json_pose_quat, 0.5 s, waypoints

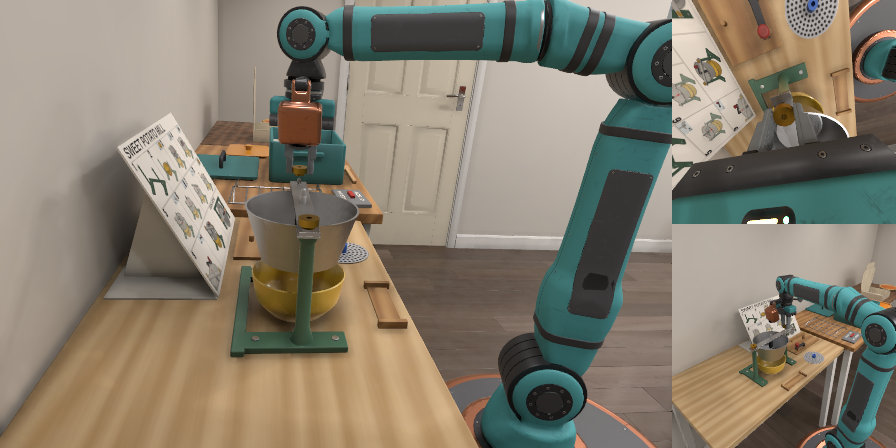R 548 -124 227, 0 0 -100, -100 8 0, 27. Camera 575 724 425, -11 -93 -34, -99 9 8
{"arm": {"position": [0.548, -0.124, 0.227], "rotation": [0.002, 0.679, -0.734, 0.000], "gripper": 0.027}}

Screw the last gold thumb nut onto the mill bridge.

{"arm": {"position": [0.549, -0.126, 0.214], "rotation": [0.001, 0.677, -0.736, 0.000], "gripper": 0.000}}
